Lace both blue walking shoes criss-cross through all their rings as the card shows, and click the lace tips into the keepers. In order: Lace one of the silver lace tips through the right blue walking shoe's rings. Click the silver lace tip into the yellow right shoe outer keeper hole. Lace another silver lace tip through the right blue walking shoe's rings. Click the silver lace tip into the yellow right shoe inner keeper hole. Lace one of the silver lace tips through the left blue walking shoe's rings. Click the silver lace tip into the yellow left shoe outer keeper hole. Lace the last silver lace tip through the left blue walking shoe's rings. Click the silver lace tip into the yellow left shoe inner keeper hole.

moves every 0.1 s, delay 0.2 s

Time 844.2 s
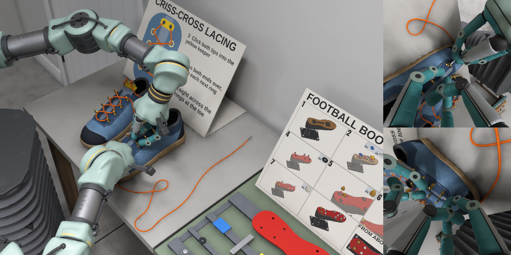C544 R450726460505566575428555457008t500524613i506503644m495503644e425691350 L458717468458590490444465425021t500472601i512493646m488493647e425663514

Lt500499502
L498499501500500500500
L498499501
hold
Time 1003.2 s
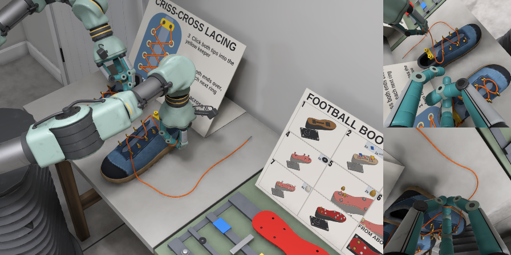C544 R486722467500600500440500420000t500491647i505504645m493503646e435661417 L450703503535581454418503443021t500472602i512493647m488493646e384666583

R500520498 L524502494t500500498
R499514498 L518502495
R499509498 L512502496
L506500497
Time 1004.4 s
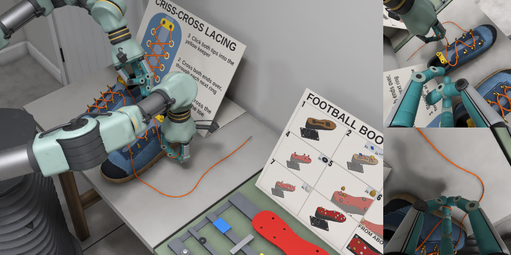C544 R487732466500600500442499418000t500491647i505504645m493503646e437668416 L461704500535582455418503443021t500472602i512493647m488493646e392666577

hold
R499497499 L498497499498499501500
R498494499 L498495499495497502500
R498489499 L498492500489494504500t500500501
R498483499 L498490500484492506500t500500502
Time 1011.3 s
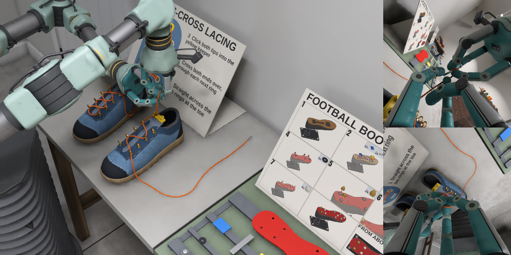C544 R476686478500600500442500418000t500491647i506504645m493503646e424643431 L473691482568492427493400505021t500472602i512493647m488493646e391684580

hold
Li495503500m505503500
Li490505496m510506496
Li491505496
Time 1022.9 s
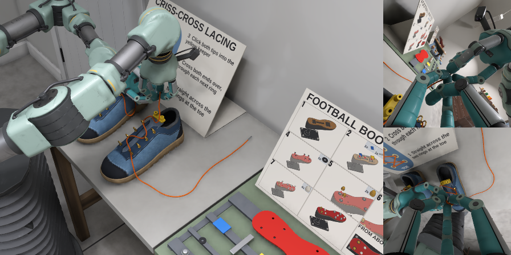C544 R474687479494596528489527404011t500487647i512507646m489507647e431645412 L473691483568492427493400505010t500471602i504498644m494498644e391684581

R499500499
hold
hold
hold
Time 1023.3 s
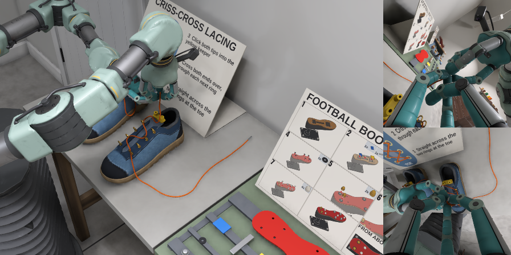C544 R474687479493595531495531405011t500487647i512507646m489507647e432647410 L473691483568492427493400505010t500471602i504498644m494498644e391684581

hold
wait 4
R499499500
hold
hold
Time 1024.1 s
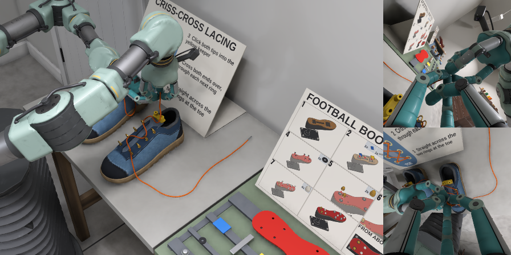C544 R474687479493595531495531405011t500487647i512507646m488507647e432647410 L473691483568492427493400505010t500471602i504498644m494497644e391684581

Li497501497m507502497
Li496502496m510504495
Lt500501498i494503494m513505493
Li491503493m514505491
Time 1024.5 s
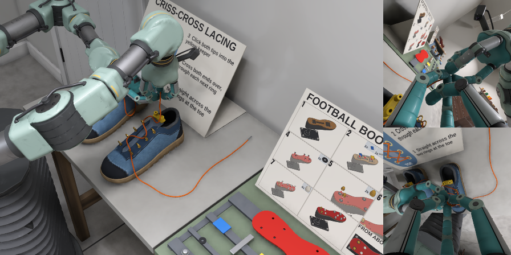C544 R475687480493595531495531405011t500487647i512507646m488507647e432647411 L473691483568492427493400505010t500472602i505498644m495498644e391684581

Li487503492m515505490
R498500498 Li484502492
hold
R499501498
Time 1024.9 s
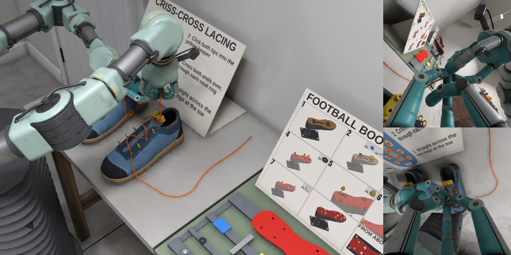C544 R475687480493595531495531405011t500486647i512507646m488507647e432647411 L473691483568492427493400505009t500472600i507499643m497499644e391684581

hold
hold
Lt500499502i493499498m503499498
Li490498497m504499497
Lt500500499i487499495m506499495
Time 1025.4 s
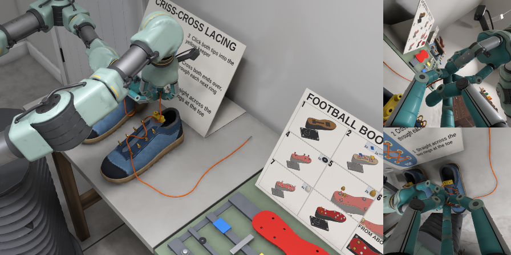C544 R475687480493595531495531405011t500486647i512507646m488506647e432647411 L473691483568492427493400505009t500472600i506499644m496499644e391684581

Li485501494m508501494
Rt500507499i494496499m507496498 Li485503492m511504492
Li485505490m515507490
hold
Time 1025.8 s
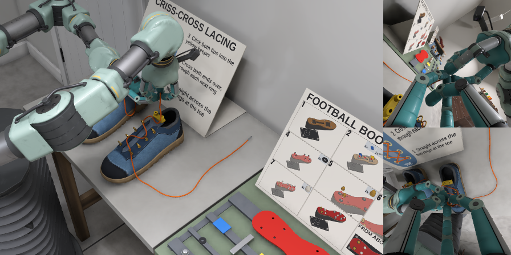C544 R475688480492595531495531405012t500487647i512507646m487508647e432647411 L473691483568492427493400505011t500472601i503496644m494496645e391684581

Rt500503499i494497498m506496498
Ri491496497 Lt500500502i499503497m509504497
Ri489495496 Li500503496m512505495
Ri488494494 Lt500499502m512505495
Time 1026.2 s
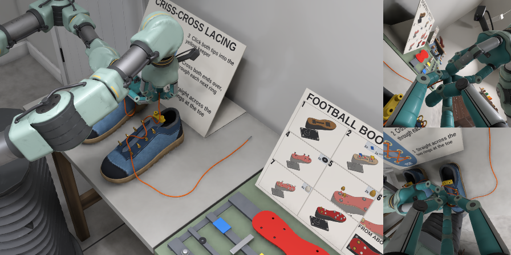C544 R475687480492595531495531405005t500491647i508504647m489507648e432647411 L473691483568492427493400505010t500472600i503498644m493497644e390684581

Ri489494493 Li494503495m513506493
Ri491495493 Lt500500498i489503493m512506491
Ri493497494 Li485502493m511506491
Ri495499495
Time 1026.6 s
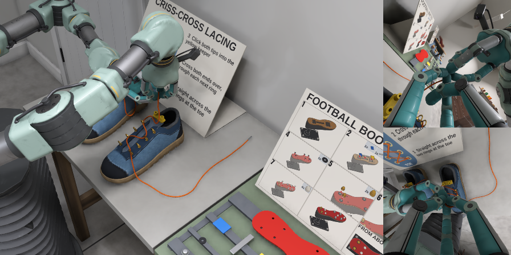C544 R475687480493595531495531405002t500490647i505502646m490505647e432647411 L473691483568492427493400505010t500472602i508499644m498498644e391684581

Ri496500496
hold
Ri496500498
Ri497499499
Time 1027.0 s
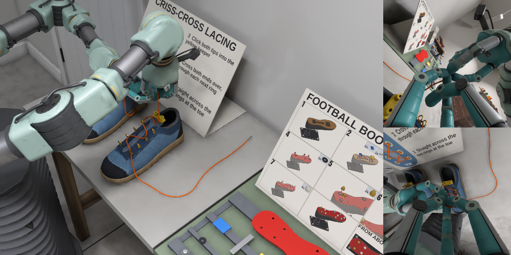C544 R475687480493595531495531405002t500490647i505503644m490505647e432647411 L473691483568492427493400505010t500472600i507499644m497498644e390684581

R498501498500500501500i497499500
R498501498501500502500i497498501
R499501498503499504500i497497501
R500502498505498507500i498497501
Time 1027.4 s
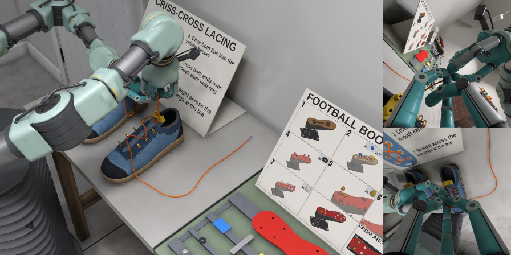C544 R475687480493595531495531405002t500490647i505504644m490505647e432647411 L473691483568492427493400505010t500472600i507499644m497498644e390684581

R500502498506498509500
R501503498506498510500i499498498m507498497
R501502499506498510500i500499497m510496495
R500502499507498510500t500507497i504501499m513495493
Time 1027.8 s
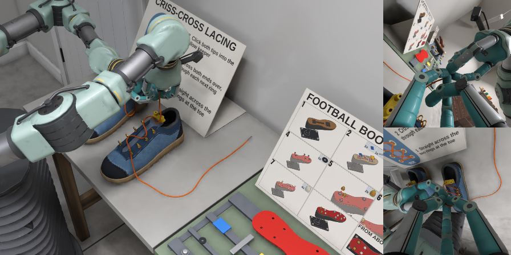C544 R475687479487593535494534406001t500490647i505502647m490505647e432649412 L473691483568492427493400505010t500472600i507499644m497498644e390684581

R500502498506498508500t500510495i503502498m516494491
R499502498505499506500t500513494m516494491
R499502498503499504500t500515492i499501499m515493491
hold
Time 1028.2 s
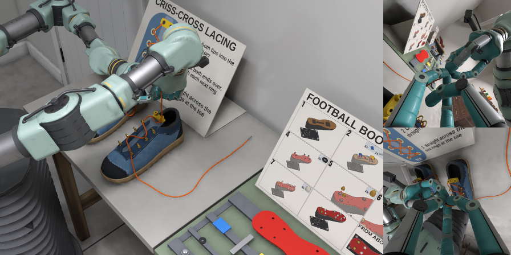C544 R476687480475587542492541409001t500491647i507503645m494505646e433653416 L473691483568492427493400505010t500472600i507498644m497498644e391684581

hold
Rt500500499i495497501m499495499
Ri493495500m499492499
Rt500502498i493494500m499489498
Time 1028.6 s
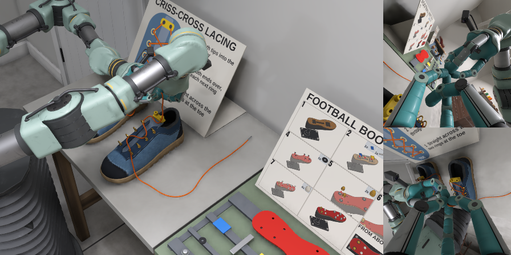C544 R476687480471585544491543410000t500494646i508505645m495507646e433654419 L473691483568492427493400505010t500472600i507498644m497497644e391684581

Rt500506497i493494499m502488497
Rt500509496i493496498m505490496
Rt500513494i495498496m509492494
Rt500517492i501502498m513494492
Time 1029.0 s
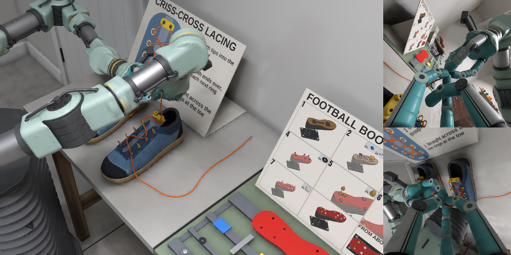C544 R476688479472585544491543410001t500489647i504501647m490502647e433654419 L473691483568492427493400505010t500472600i507499644m497498644e390684581

Rt500519490i506506500m517495490
Rt500520489i506506500m519496490
Rt500519489i505504499m518495490
hold
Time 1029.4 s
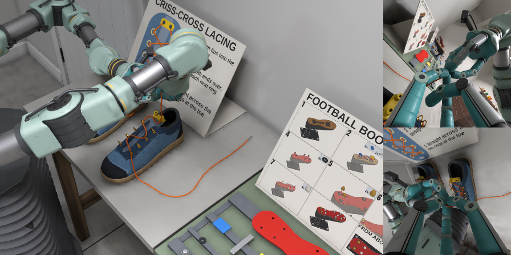C544 R476688479472585544491543410000t500492647i505503646m491503647e433654419 L473691483568492427493400505010t500472600i507499644m497498644e391684581

hold
hold
hold
hold
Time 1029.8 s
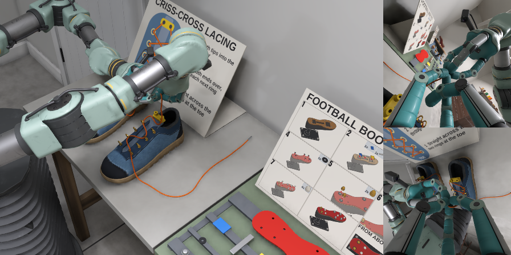C544 R476687480471585544491543410002t500497645i511508645m493509647e433654420 L473691483568492427493400505011t500472600i507498644m497497644e391684581

hold
hold
hold
hold
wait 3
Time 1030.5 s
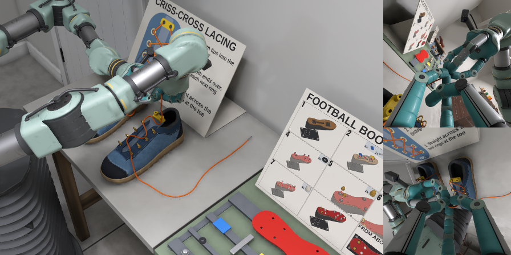C544 R476688480471585544491543410002t500497645i511508645m493509647e433654420 L473691483568492427493400505011t500472600i507498644m497496644e391684581

Rt500494500i501498501m498501500
Rt500489500m497502500
Rt500490498m496503500
R497500498t500492500i500500501m499501500
Rt500498502m499498500
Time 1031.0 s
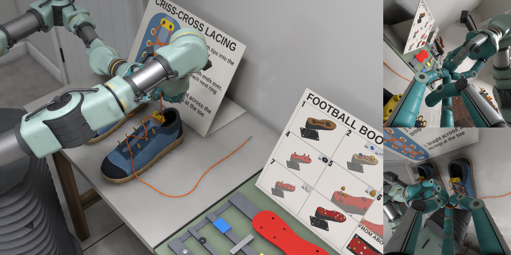C544 R476688479471585544491543410009t500490645i512507646m491510647e433654419 L473691483568492427493400505010t500472600i507499644m497498644e391684581

Rm499497500
Rt500501502m499497500
Rm499497500
hold
